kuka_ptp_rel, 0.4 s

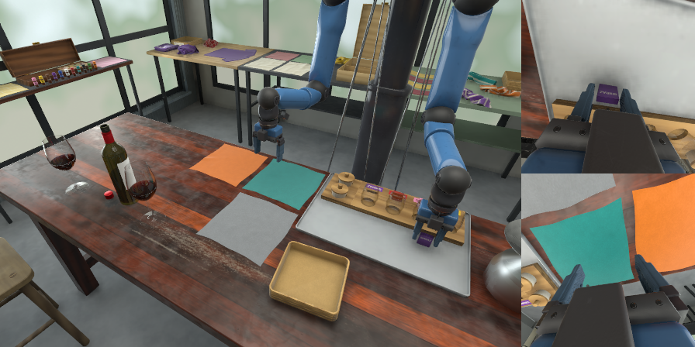R joints 5 3 105 0 -108 -5, 450 -250 125, 0 0 -100, 0 -100 0, 94. L joints 18 5 86 0 -92 -12, 448 339 35, -1 0 -100, 10 -99 0, 48. Torso joints 781. Base. Camera 1229 299 724, -65 -49 -59, -60 80 -1

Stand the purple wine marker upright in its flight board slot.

L: PTP_REL {A1 0.05, A2 0.00, A3 -0.16, A4 0.00, A5 0.11, A6 -0.04}
L: GRIP(41.2)
